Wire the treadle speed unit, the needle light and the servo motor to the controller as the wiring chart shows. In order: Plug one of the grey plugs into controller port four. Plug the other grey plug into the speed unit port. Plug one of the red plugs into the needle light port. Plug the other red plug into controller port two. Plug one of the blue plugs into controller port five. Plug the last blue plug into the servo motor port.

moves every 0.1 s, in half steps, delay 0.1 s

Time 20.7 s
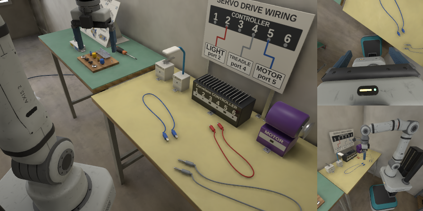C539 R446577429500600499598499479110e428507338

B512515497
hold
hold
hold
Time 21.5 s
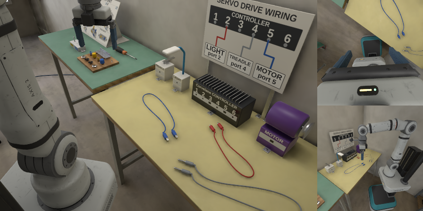C539 R446578433500600499598499480110e429507343

R513504493503494500500
R527506484504486499500
R548510474508478497500
R564516467510472499500
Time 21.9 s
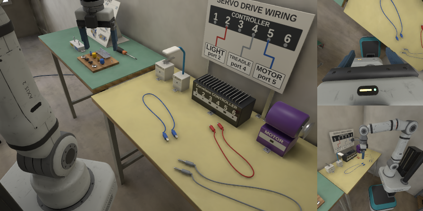C539 R450579431501600502599499487091e428507341

R572518462513468499500
R573520460514466500500
R573518457514466500500
R573518454511466500500
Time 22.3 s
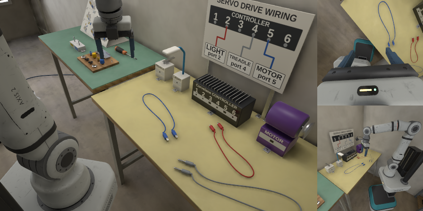C539 R465583423498599511599500512091e425508335

R572518453511466500500
R572520453513466501480
R572520450511468503500
R573520449510468504500
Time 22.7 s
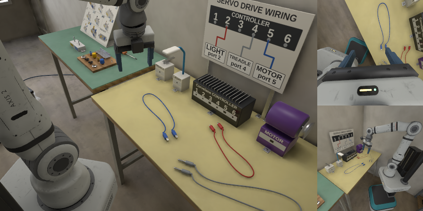C539 R481587412492598520593500536084e422508335

R572520447510466504500
R569520445510466504480
R568520443510466504500
R568520443509466506500
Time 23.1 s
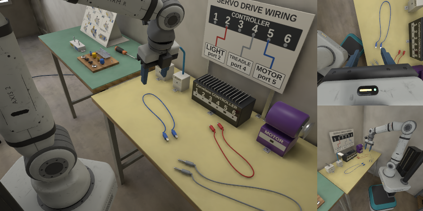C539 R494591402484596524583500556063e427507342

R568520443507466507500
R568520440507466510500
R565520438507464510500
R563520436506464508481
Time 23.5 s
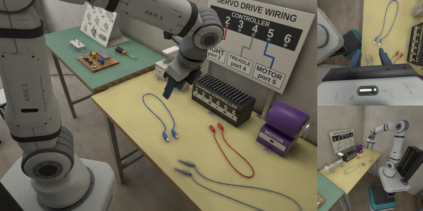C539 R508595390472592525566500575051e442508347

R561520439506466508500
R558520442504470510500
R545516455503476508500
R528510469501484504500
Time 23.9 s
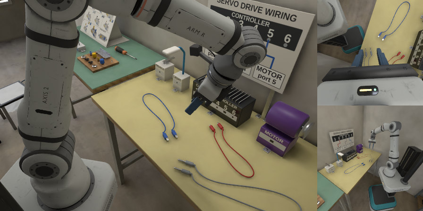C539 R522599377459589521546500589039e461513348

R511504486501492501500
R504500496
hold
hold
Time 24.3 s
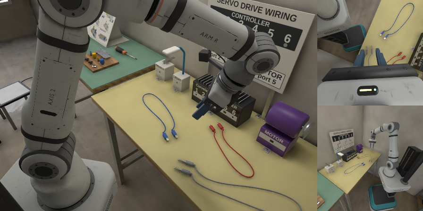C539 R526600372455587519539500592032e466515348

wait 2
R500502500
R500510500e500510500
R500520500e500522500
R500530500e500532500
R500538500e500538500
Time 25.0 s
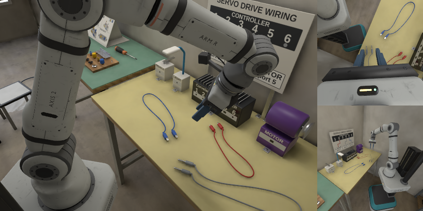C539 R526603372455587519539500592032e466517348

R500548500e503542500
R500554500e504544501
R500548500e501542501
R500540500e500542500
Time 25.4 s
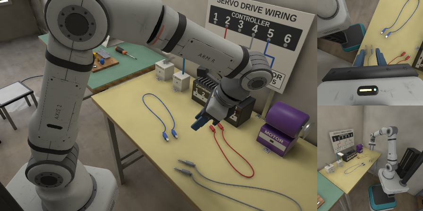C539 R526613373455587519539500592032e467526348

R500538500e499542501
R500542500e500542500
R500542500e500542500
R499540499e500542500
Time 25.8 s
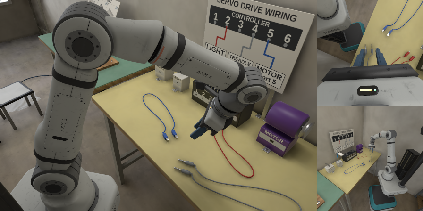C539 R526622373455587519539500592032e467535348

R499540499e500542500
R500542500e500542500
R500540500e500542500
R500540500e500542500
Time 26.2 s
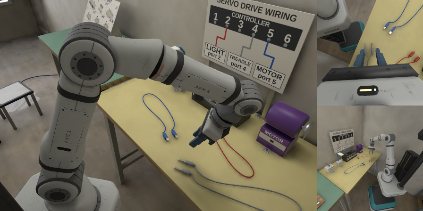C539 R526631372455587519539500592032e467544348

R500540500e500542500
R500544500e501542501
R500542500e501542501
R500540500e500542500
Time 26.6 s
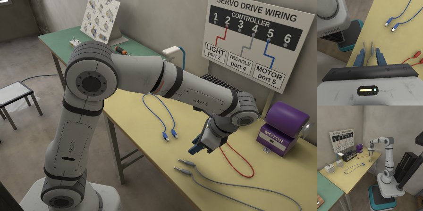C539 R526640372455587519539500592032e467553348

R500540500e500542500
R500540500e500542500
R500540500e500542500
R500532500e497540500
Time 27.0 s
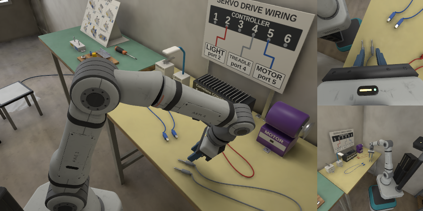C539 R526648372455587519539500592032e467562348

R500522500e497534500
R500512500e497520500
hold
hold
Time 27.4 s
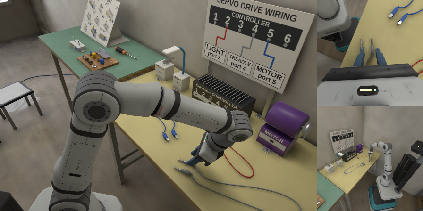C539 R526654372455587519539500592032e466569348

hold
hold
hold
R499510507500500500493
R496518513499502501500
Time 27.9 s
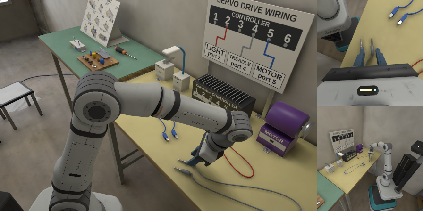C539 R526654372455587519539500592032e466569348

R496528513
R497534506
R500534503
R499526501
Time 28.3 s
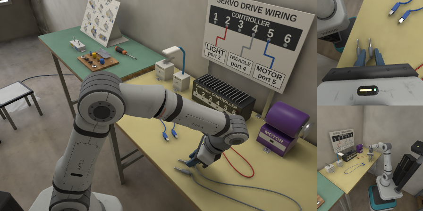C539 R525661375455587519540501592025e468570349

R500514500
hold
hold
R500500500500500500475
hold
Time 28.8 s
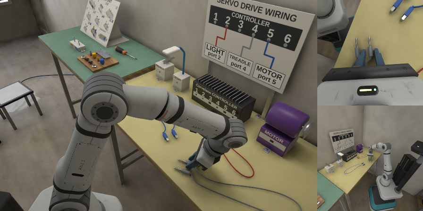C539 R525663375455587519540501592025e470570349

hold
hold
hold
hold
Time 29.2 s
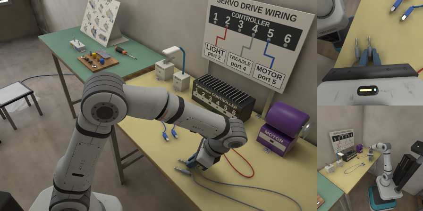C539 R525663375455587519540501592013e470570349

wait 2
R500484500500506500500
R500464503500514500500
R503448508500522500500
R506444514500530500500
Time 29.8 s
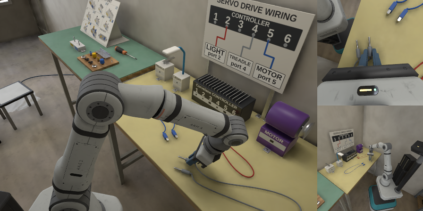C539 R525658375457587522546501589013e468570349

R509456523500534500500
R511470534500536500500
R516484541501538501500
R516490541501538501500
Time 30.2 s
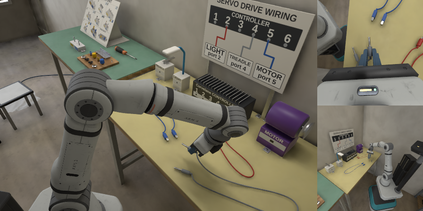C539 R527650381463587532567501574013e462568348

R516492541501538499500
R514492542501536499500
R514494542500536500500
R516494541500538500500
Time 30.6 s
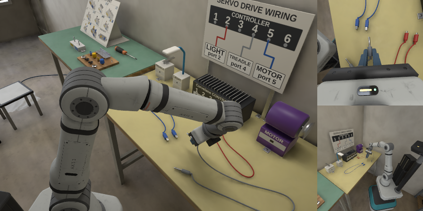C539 R530648390474587541585500553013e460567348

R516494541500538500500
R516494541501538499500
R517494540503538500500
R517492540501536501500
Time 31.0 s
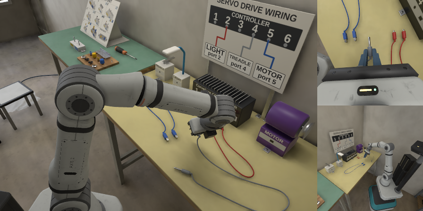C539 R534647399487587547596500527013e457566349

R516494541500536500500
R516494541500538500500
R514492540501538499500
R517494540501536499500
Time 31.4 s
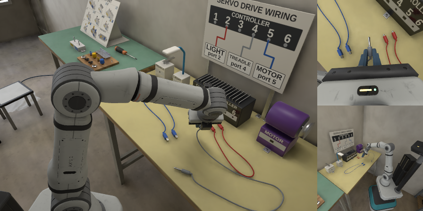C539 R537646408500587549600501499013e454565351

R517494540500536500500
R517494540500536500500
R514494540500536500500
R514494540501538499500
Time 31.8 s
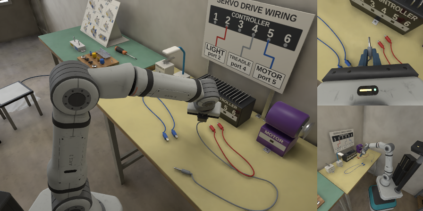C539 R541645417513587547596500472013e453565353

R517496540501538499500
R516498538501538501500
R517504537501536501500
R517512537500536500500
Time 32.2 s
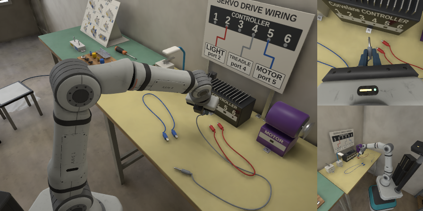C539 R544644425526587542584501446013e452565356

R520528534500534500500
R520542528501532499500
R518544518501524499500
R514536511500516500500
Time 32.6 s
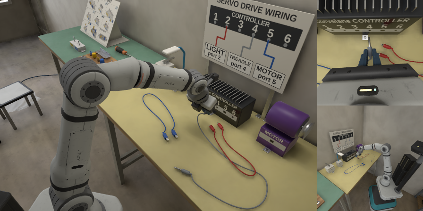C539 R548650431535587535570500429013e456567361

R507520504
R501506501500502500500
hold
R500500500
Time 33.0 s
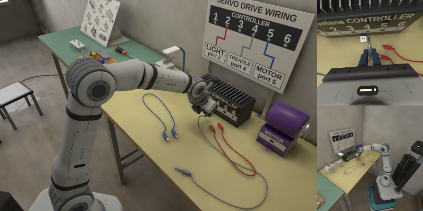C539 R550655433537587532565500424013e458568364

R501500501
R507498510500504500500
R514496517
R514496517500502500500
R510498510
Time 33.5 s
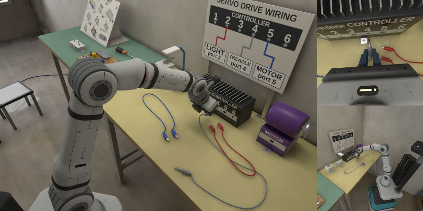C539 R552654435538587531564500423013e460569365

R511500508
R513500510
R516500513
R520500517
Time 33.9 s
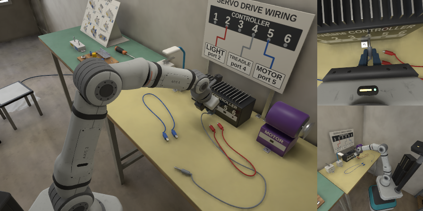C539 R554654437538587531564500423013e462570367

R524500518
R528500523
R528500523
R528502523
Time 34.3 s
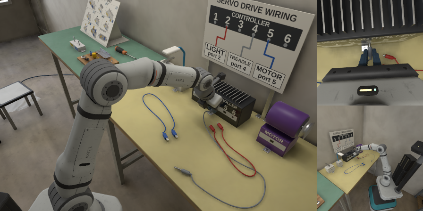C539 R557654439536588530564500423013e466573369

hold
R514500511
hold
hold
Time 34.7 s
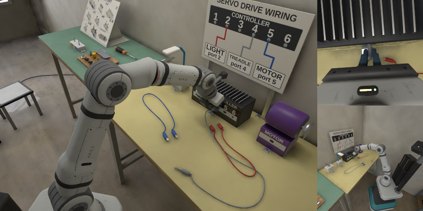C539 R559654441536588530564500423013e467574371

R507500504
R499500499
R497500497
hold
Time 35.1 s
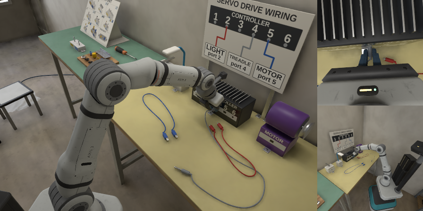C539 R559654441538587531563500423013e466573370

hold
R497500497500500500514
hold
hold
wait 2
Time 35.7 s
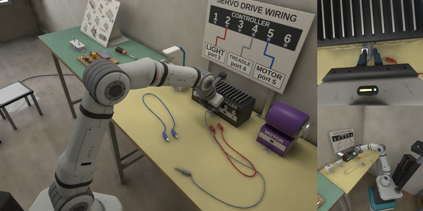C539 R559654441538587531563500423023e466573370

hold
R496492496
R486482489
R470468473500496500500
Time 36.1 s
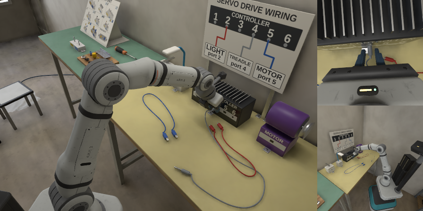C539 R558653440538587531563500423027e465572369

R457456455500490500500
R457460446500480500500
R464480448500470500500
R474498449499466501505
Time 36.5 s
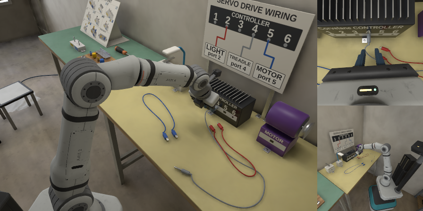C539 R550646430535587536572500430027e457567361

R477502452499464501500
R479502453499462501500
R480504455499462501500
R479504453499464499500
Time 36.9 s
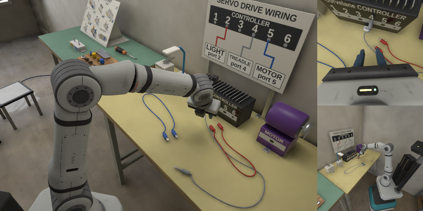C539 R545646420523587543588501452032e453565355

R479504453499464499500
R479502453500462500500
R479504453500462500500
R479504453500462500500
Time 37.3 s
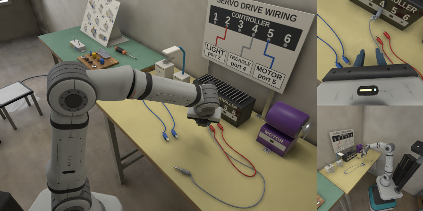C539 R540647410510587548598500478032e452565351

R479504453499464501500
R480504452499464501500
R480504452499462499500
R480504452499462499500
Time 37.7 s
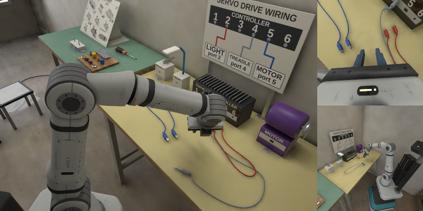C539 R535647400497587549600500506032e452565349

R479504453499462501500
R479504453499464501500
R479504451500464500500
R479504451500462500500
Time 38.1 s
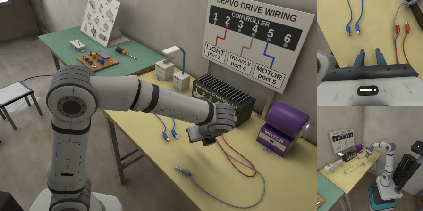C539 R531648389484587546594500533032e454565347

R479504451499462501500
R479506453497464500500
R479504451499464499500
R480504452500462500500
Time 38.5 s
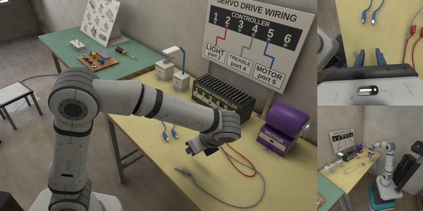C539 R526649379472587540582500558032e456565346

R480506452499462501500
R481510456497462500500
R483512460499464499500
R487518470500466500500
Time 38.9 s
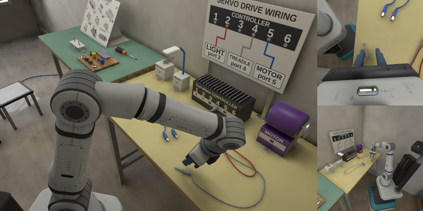C539 R522651369462588530562500578032e458566345

R494526483500472500500
R497522494499482501500
R499510499
R500502500500498500500
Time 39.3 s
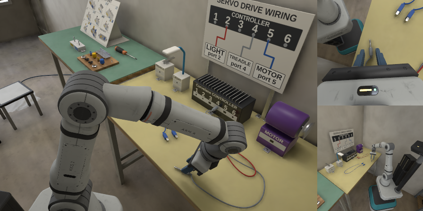C539 R521655365457587523548500588032e461567345

hold
hold
R499516501499502499493
R499530501
R500536503500502500500
